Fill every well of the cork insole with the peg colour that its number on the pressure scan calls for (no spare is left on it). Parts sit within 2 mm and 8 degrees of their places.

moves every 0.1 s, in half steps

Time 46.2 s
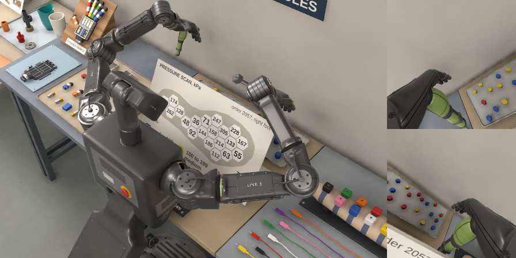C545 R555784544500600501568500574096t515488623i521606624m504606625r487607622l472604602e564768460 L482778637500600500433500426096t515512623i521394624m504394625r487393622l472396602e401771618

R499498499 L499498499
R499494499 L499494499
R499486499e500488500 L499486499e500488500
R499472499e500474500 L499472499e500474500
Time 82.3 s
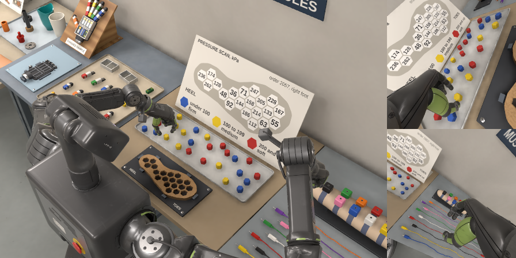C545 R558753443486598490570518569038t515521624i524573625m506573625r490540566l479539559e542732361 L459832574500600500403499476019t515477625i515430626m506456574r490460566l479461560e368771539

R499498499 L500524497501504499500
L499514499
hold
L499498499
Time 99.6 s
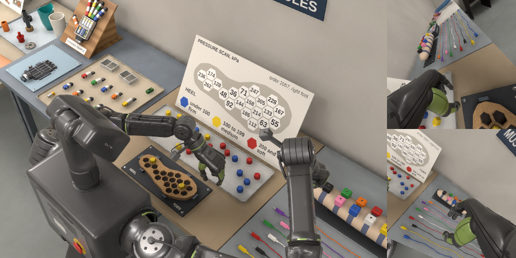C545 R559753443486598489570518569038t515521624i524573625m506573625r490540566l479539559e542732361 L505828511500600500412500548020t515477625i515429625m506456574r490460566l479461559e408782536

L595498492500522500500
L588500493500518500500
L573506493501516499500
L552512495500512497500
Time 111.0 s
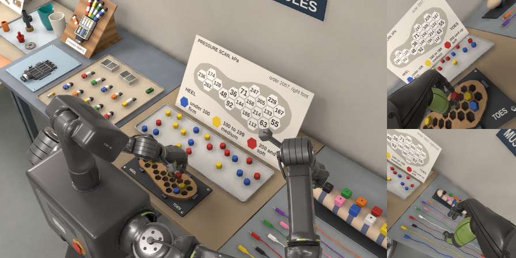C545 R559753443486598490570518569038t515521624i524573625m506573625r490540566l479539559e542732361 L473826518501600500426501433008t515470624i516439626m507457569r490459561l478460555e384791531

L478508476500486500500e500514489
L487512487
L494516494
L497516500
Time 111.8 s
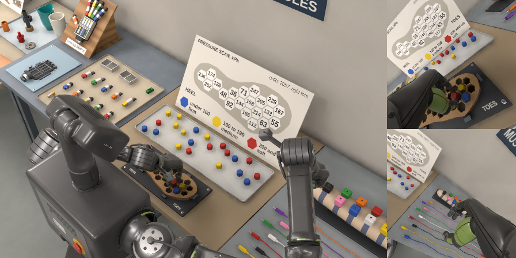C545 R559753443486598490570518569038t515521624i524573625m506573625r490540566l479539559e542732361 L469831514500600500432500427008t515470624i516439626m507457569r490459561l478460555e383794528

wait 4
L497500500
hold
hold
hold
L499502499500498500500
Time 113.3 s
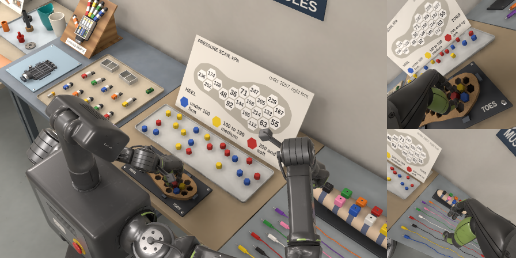C545 R559753443486598490570518569038t515521624i524573625m506573625r490540566l479539559e542732361 L470832514500600500433500426008t516470624i516439626m507457569r490459561l478460555e383795528

Lt500502500i500497500
Lt500504500i500495500
Lt500508500i500490500m500500501r500500501l500500501
Li499492500m500500502r500500502l500500502
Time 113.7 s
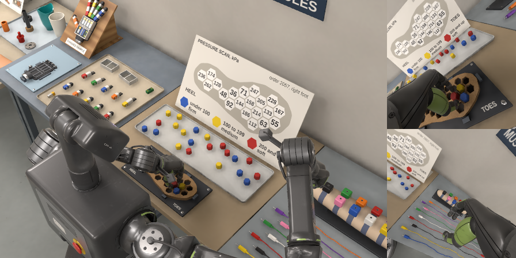C545 R559753443486598490570518569038t515521624i524573625m506573625r490540566l479539559e542732361 L470832514500600500432500426012t515473624i516435625m507457569r490459561l478460555e384795528

Lt500503500i499496500m500501503
Lm500500504r500500502l500500502
Lt500499500m500500502r500500502
Lm500499502r500500502
L497496500r500500502l501500501
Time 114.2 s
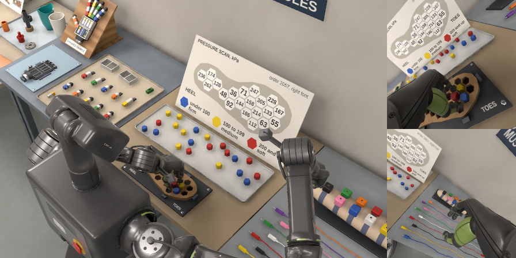C545 R559753443486598490570518569038t515521624i524573625m506573625r490540566l479539559e542732361 L470832514500600500432500426020t515477624i515429626m507457573r490459564l478460558e384795528

L497484500
L494472497
L477478483l500501501
L461490471
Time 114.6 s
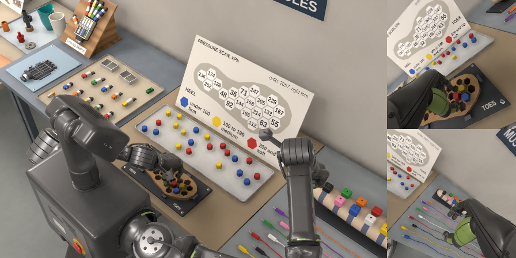C545 R559753443486598490570518569038t515521624i524573625m506573625r490540566l479539559e542732361 L468829512500600500432500426020t515477624i515429626m507457574r490459566l479460559e383794528

L470500476
L489504492
L497510500
L499514501
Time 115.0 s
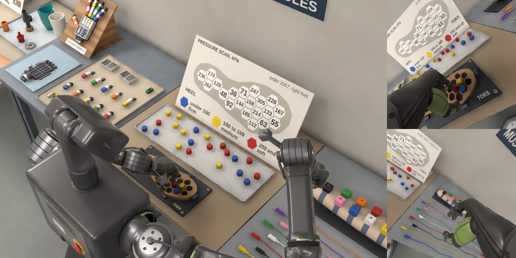C545 R558753443486598490570518569038t515521624i524573625m506573625r490540566l479539559e542732361 L465830509500600500432500426020t515477624i515429625m507457574r490459566l479461560e381795527

L499514501
L496518501
L496520501i500498500
L496522501
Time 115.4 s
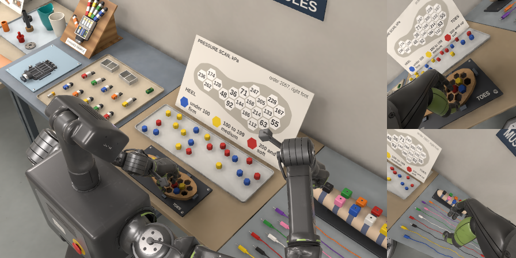C545 R559753442486598490570518569038t515521624i524573625m506573625r490540566l479539559e542732361 L465831509501600501432501426018t515477624i515431625m507457574r490459566l479461560e380796527

L497520500i500496501
L496518499
Li500494502
Li499493502
L494514497i499492503
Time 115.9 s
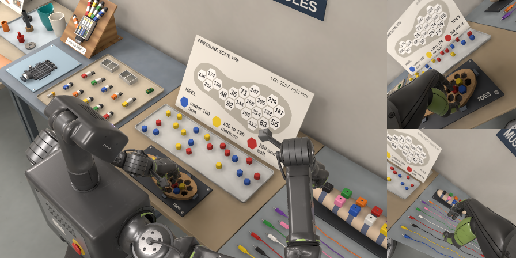C545 R558753442486598490570518569038t515521624i524573625m506573625r490540566l479539559e542732361 L465831510502600502432503426018t515477624i515433624m507457574r490459566l479461560e380796526

L494496497e507494507
L494478500i500491502
L497476506i500495501
L497486506i500502499
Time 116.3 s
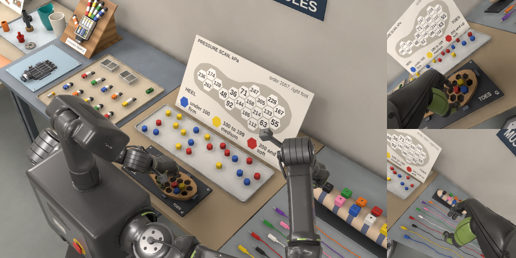C545 R559753443485598489570518569038t515521624i524573625m506573625r490540566l479539559e542732361 L465828510500600500432500426022t515477624i515424627m507456574r490459566l479461560e381794528

L496498501i500505499
L496502499
L497508500
L499514501
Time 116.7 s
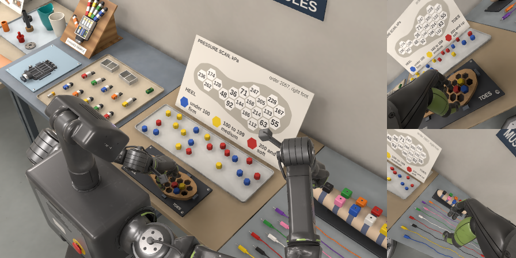C545 R559753443486598490570518569038t515521624i524573625m506573625r490540566l479539559e542732361 L465830510500600500432500426020t515477624i515429626m507456574r490459566l479461560e381794528

L499516501
L500514500
L499516501
L497520500i500499500
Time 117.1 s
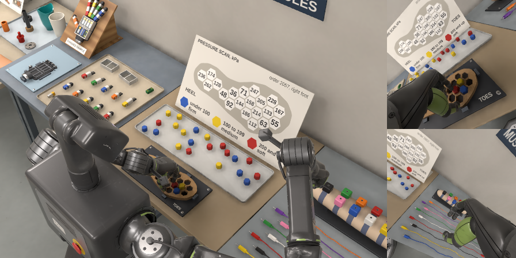C545 R558753442486598490570518569038t515521624i524573625m506573625r490540566l479539559e542732361 L465831511502600501432502426018t515477624i515432625m507456574r490459566l479461560e380795527

L496520499
Li500497501
Li500496501
Li500495502
L494516497i500494502
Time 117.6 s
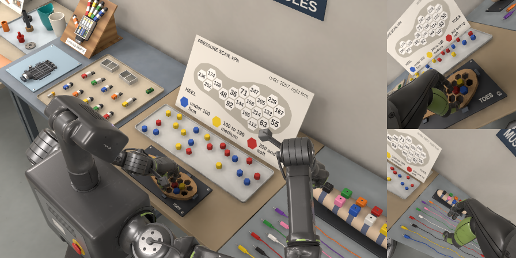C545 R558753442486598490570518569038t515521624i524573625m506573625r490540566l479539559e542732361 L465831511502600502433503426018t515477624i515432624m507456574r490459566l479461560e380795527

L494502497
L497488497i500493502
L510482504
L524482507499502501500i500500499
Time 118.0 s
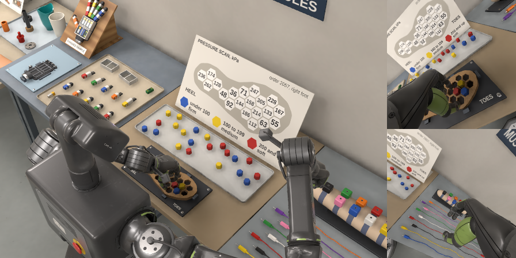C545 R559753443486598489570518569038t515521624i524573625m506573625r490540566l479539559e542732361 L467829511500600500432500426021t515477624i515426626m507456574r490459566l479461560e381795528

L543488511499504501500i500503499
L561492515500504500500i500503499e555498506
L577496522500506500500e567496506
L587498526500506500500i500501500e571496502
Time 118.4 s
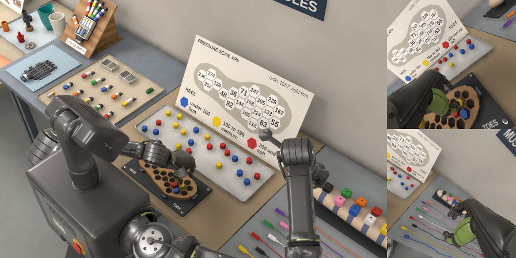C545 R559753443486598490570518569038t515521624i524573625m506573625r490540566l479539559e542732361 L479828514499600500430499429020t515477624i515429625m507456574r490459566l479461560e393794529

L591498527501506499500e572496498
L591498524501506499500e572492495
L591498524500506497500e572488492
L589496526500508497500
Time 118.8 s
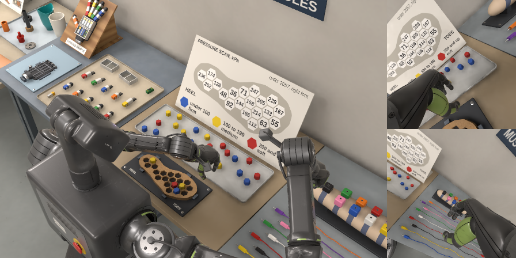C545 R559753443486598490570518569038t515521624i524573625m506573625r490540566l479539559e542732361 L500828520499600500427499432020t515477624i515429625m507456574r490459566l479461560e409793528

L589496526501508499500
L588498524501506499500
L581502523501504499500
L567506520501504499500
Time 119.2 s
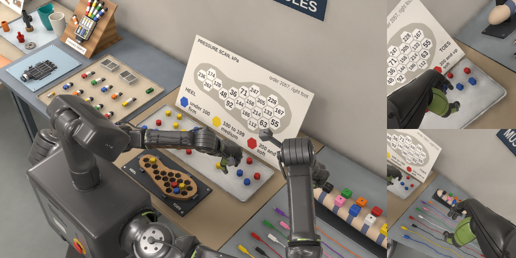C545 R559753443486598490570518569038t515521624i524573625m506573625r490540566l479539559e542732361 L521829526499600500423499436020t515477624i515429625m507456574r490459566l479461560e425789524

L548512514500504497500
L530516510
L511512506
hold
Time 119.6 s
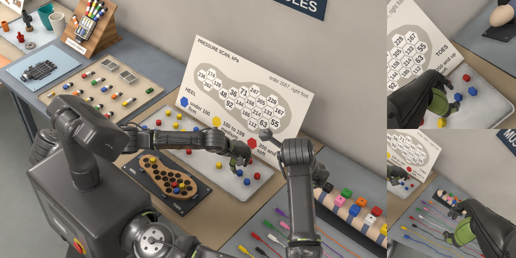C545 R559753443486598490570518569038t515521624i524573625m506573625r490540566l479539559e542732361 L527831528500600500422500437020t515477624i515429625m507456574r490459566l479461560e431787521

hold
hold
L497514497t500495500i500505500
L499528496
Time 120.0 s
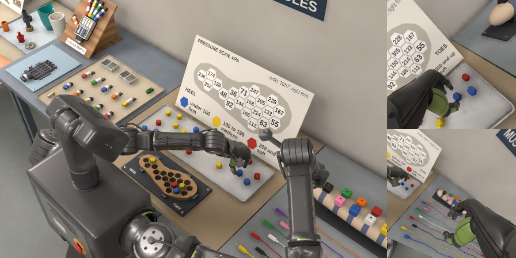C545 R559753443486598490570518569038t515521624i524573625m506573625r490540566l479539559e542732361 L527833528500600500422500437019t515477624i515430625m507456574r490459566l479461560e431788521

L497522497i500505500
Lt500496500i500505500
Lt499496500i500505500
L497496500t499496500i500505500
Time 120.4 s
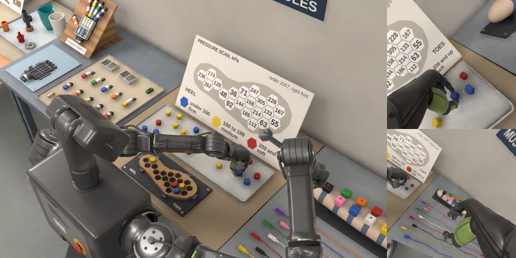C545 R559753443486598490570518569038t515521624i524573625m506573625r490540566l479539559e542732361 L527836527500600500422500437009t515470624i515437626m507456574r490459566l479461560e431789520

Lt500496500i501506500
Lt501498499i501504499
Lt501496498i501505498m500500498r500500498l500499498
L497496500t501493498i501507498m500500497r500500497l501500497
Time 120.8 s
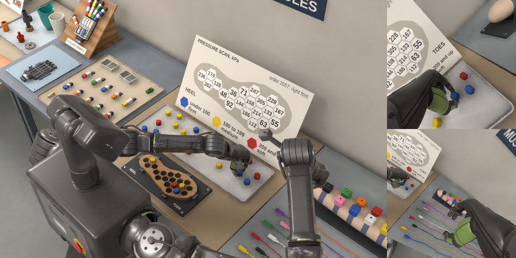C545 R559753443486598490570518569038t515521624i524573625m506573625r490540566l479539559e542732361 L527836527500600500422500437008t515471624i516439626m507456574r490459565l478461559e431789520

L497484500i500506499l501500497
L496468499m500500497r500500497l500500498e504486510
L487460496e497486517
L473460490500498500500
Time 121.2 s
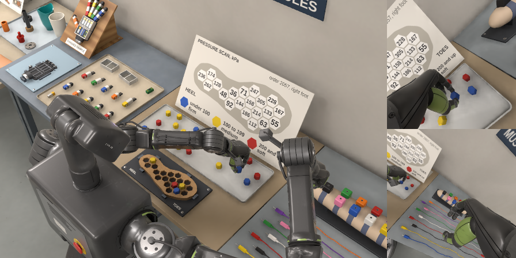C545 R559753443486598490570518569038t515521624i524573625m506573625r490540566l479539559e542732361 L526830527500600500423500437007t515469624i515439626m507456570r490459562l478461556e430787522

L453470479500496500500t500494499m500500498r500499499l500499499
L437478472500494500500
L422490466499494501500
L413496463500494500500
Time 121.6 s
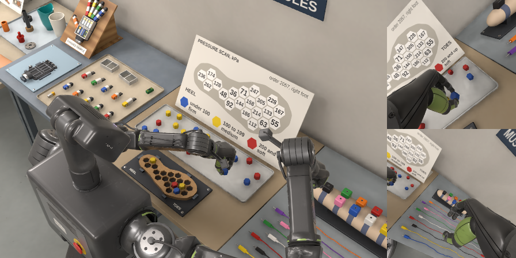C545 R559753443486598490570518569038t515521624i524573625m506573625r490540566l479539559e542732361 L512826520500600500425500433007t515470625i515439626m507456568r490459561l478460555e421790525

L409500462500492500500
L409500462499492501500e444516506
L410500460500494503500e446512506
L412500461500494503500e448514502
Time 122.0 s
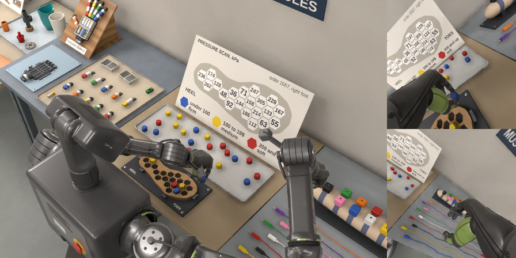C545 R559753443486598490570518569038t515521624i524573625m506573625r490540566l479539559e542732361 L495826513501600500429501430007t515470625i515439626m507456568r490459561l478460555e408794527

L418502464499494501500e450516496
L429502470499494501500e456512496
L447506477500494500500
L466510483
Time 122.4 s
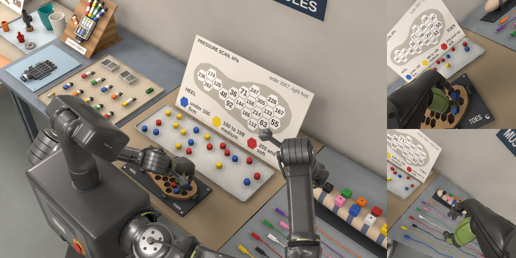C545 R558753443486598490570518569038t515521624i524573625m506573625r490540566l479539559e542732361 L479827506501600500432501426007t515470625i515439626m507456568r490459561l478460555e398797526

L483516492
L493520499
L497520500499500501500
L497514500
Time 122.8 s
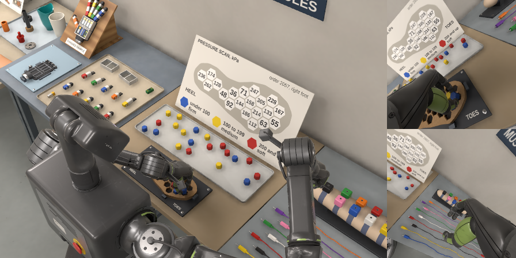C545 R559753443485598490570518569038t515521624i524573625m506573625r490540566l479539559e542732361 L478831505500600500432500426007t515470625i515439626m507456568r490459561l478460555e395799525

L497510500
L497506500
hold
hold
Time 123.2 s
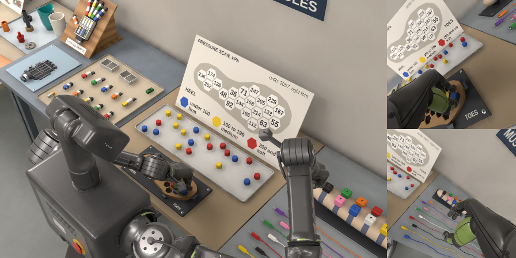C545 R559753443486598490570518569038t515521624i524573625m506573625r490540566l479539559e542732361 L478832505500600500432500426007t515470625i515439626m507456568r490459561l478460555e395799524

hold
L500498500501510499500
L501500501501518499500
L501500501500514500500
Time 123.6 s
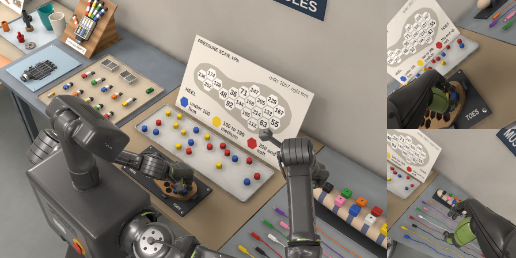C545 R559753443486598490570518569038t515521624i524573625m506573625r490540566l479539559e542732361 L478833505500600500427500431007t515470625i515439626m507456568r490459561l478460555e394798525

hold
hold
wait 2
L499498501500494500500t500497499i500503499
L499498501499488499500t499500500i500499500
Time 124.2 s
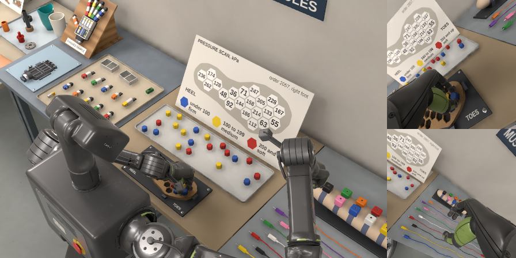C545 R559753443486598490570518569038t515521624i524573625m506573625r490540566l479539559e542732361 L479833506500600500428500431008t515470625i515439626m507456568r490459561l478460555e394798525

L497498500t500502500i500498500
Lt500504500i499495500
Lt500509500i499489500m500500502r500500501l500500501
Lt500507500i500491500m500501503r500501503l500500502
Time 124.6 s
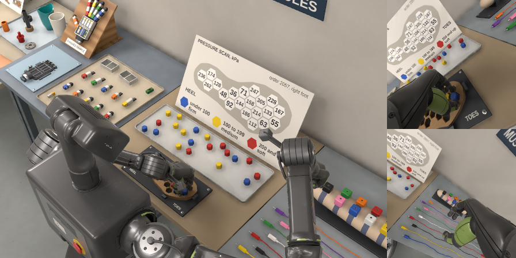C545 R559753443486598490570518569038t515521624i524573625m506573625r490540566l479539559e542732361 L479833506500600500430500429018t515477625i515431626m507456569r490459561l478460556e394799525

Lt500503500i500495500m500501504
Li500500499m499501503r500501503l500500502
Lm499500502
Lt500499500m499499502r500500502
L499496499l501501502
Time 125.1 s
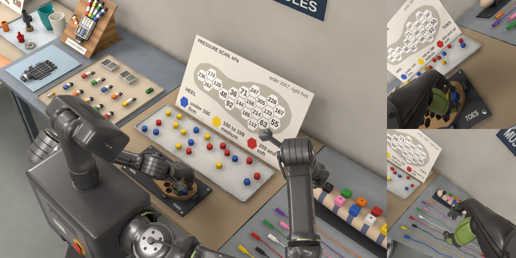C545 R559753443486598490570518569038t515521624i524573625m506573625r490540566l479539559e542732361 L479833505500600500430500429020t515478625i515429625m506457573r490460565l478460558e394799525

L497484500
L494472497m500500501
L476478485e497496506
L459490474e483500500
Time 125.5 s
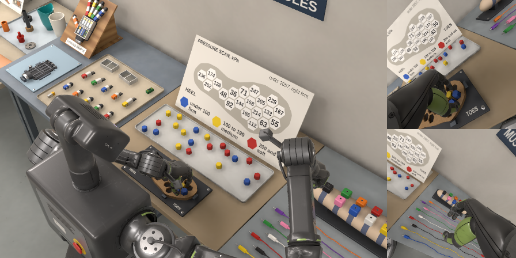C545 R559753443485598490570518569038t515521624i524573625m506573625r490540566l479539559e542732361 L477829504500600499430500429020t515477625i515429625m506457574r490460566l479461560e395798525

L466498481
L484504493
L497510500501500501500
L500512500
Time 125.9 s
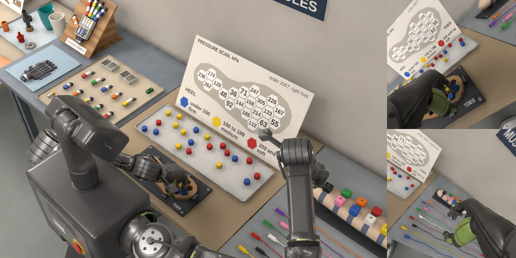C545 R558753443486598490570518569038t515521624i524573625m506573625r490540566l479539559e542732361 L473830501500600500430500429019t515477625i515429625m506457574r490460566l479461560e392799525

L500514500500500500500
L497516500
L496518501
L496520501
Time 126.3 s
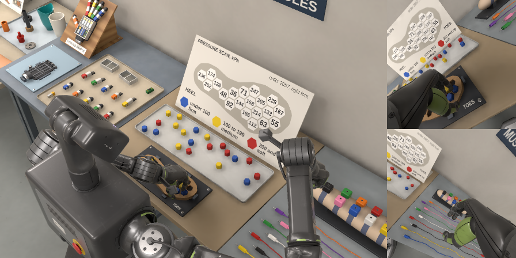C545 R558753442486598490570518569038t515521624i524573625m506573625r490540566l479539559e542732361 L474831502502600501430502429018t515477625i515432624m506457574r490460566l479461560e391799524

Li500498501
Li500497502
Li500496502
L494518497i500495502
L494516497i500494502
L494502497i500493502
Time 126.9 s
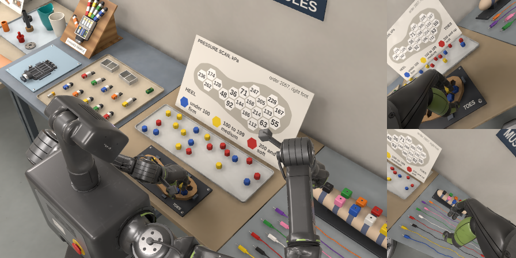C545 R558753442486598490570518569038t515521624i524573625m506573625r490540566l479539559e542732361 L474831502502600501430503429018t515477625i515433625m506457574r490460566l479461560e391799524

L496488499i499493502
L506482508497496503500i499494501
L516482518499490501500i499500500
L529488531500482500500i500503499
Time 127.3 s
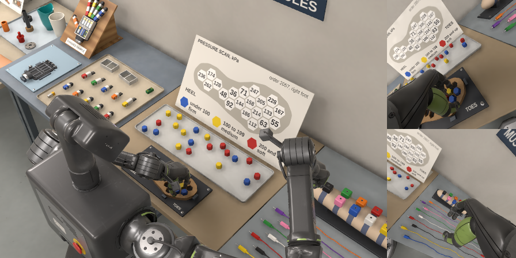C545 R559753443485598489570518569038t515521624i524573625m506573625r490540566l479539559e542732361 L475829504500600500432500426021t515477625i515426627m506457574r490460566l479461560e394799525

L540494542500476500500e542496499
L552496553500470500500e552494498
L559496560501466499500e561496492
L562498563501464499500e564494489
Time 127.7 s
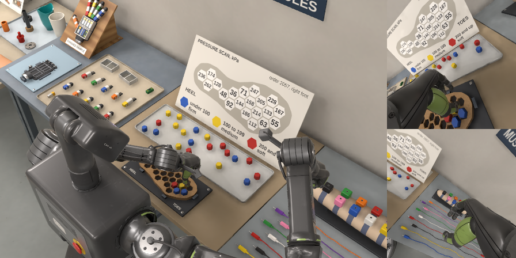C545 R559753443486598490570518569038t515521624i524573625m506573625r490540566l479539559e542732361 L486828515500600500450500414020t515477625i515429626m506457574r490460566l479461560e405798524

L562498563500464500500e566490489
L560496561501464499500e568486488
L559498560501466499500
L554502556501468499500
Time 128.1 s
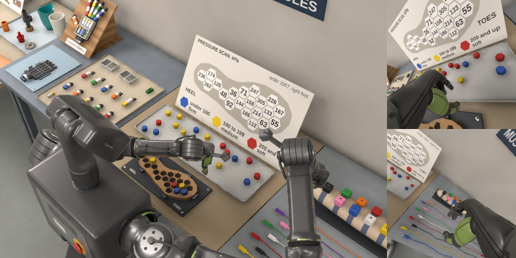C545 R559753443486598490570518569038t515521624i524573625m506573625r490540566l479539559e542732361 L499828527500600500472500404020t515477625i515429626m506457574r490460566l479461560e420795521

L546506550501472499500
L533512535501480499500
L520516522501488499500
L507510510
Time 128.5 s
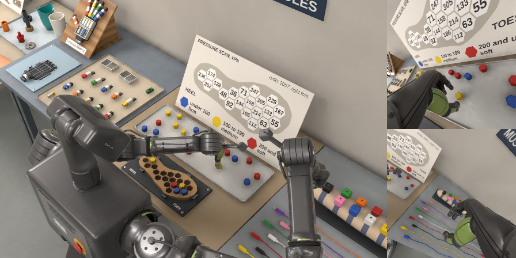C545 R559753443486598490570518569038t515521624i524573625m506573625r490540566l479539559e542732361 L508830536500600499490499401020t515477625i515429626m506457574r490460566l479461560e429793518

hold
L497498500
hold
L497502500500498500500t500494500i500507500
L496516499500496500500
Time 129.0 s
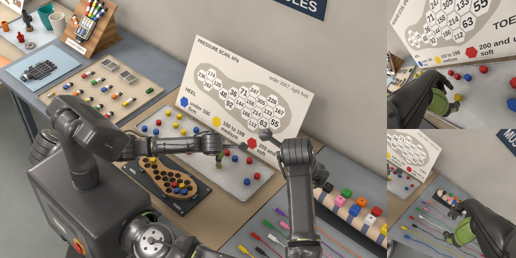C545 R559753443486598490570518569038t515521624i524573625m506573625r490540566l479539559e542732361 L509832537500600500491500400018t515476625i515430626m506457574r490460566l479461560e430793517

L496528496500496500500t500494500i500507500
L497520497500496500500t500495500i500507500
L497506500t500495500i501507500
Lt500495500i501507500
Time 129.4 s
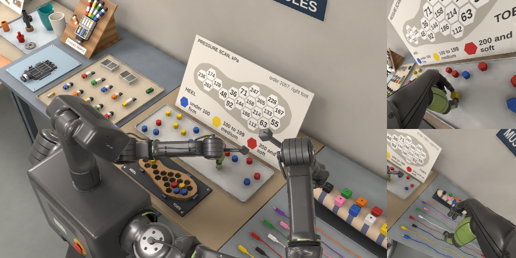C545 R559753443486598490570518569038t515521624i524573625m506573625r490540566l479539559e542732361 L509836537500600500494500400008t515470625i515438626m506457574r490460566l479461560e430794516

Lt500496498i501505498m500500499l500500499
Lt500495498i500505498m500500497r500500497l500500498
Ll500500497
Lm500500497
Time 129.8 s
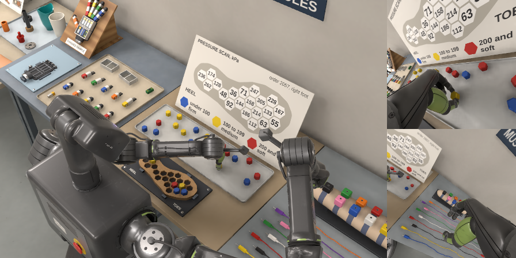C545 R559753443486598490570518569038t515521624i524573625m506573625r490540566l479539559e542732361 L509836537500600500494500400008t515470624i515439626m506457573r490460564l479461558e430794516

L497494500t501495499m500500497r499499498l500499498
L497482500
L496468499
L487462490500496500500e502490510
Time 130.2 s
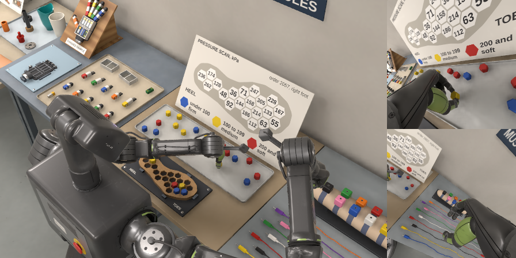C545 R559753443486598490570518569038t515521624i524573625m506573625r490540566l479539559e542732361 L509833537500600500494500400008t515470625i515439626m506456570r490459562l478460556e430793516

L476460479500492500500
L461468462500486500500
L453478448500482500500e489510497
L464486451500486497500e498460542
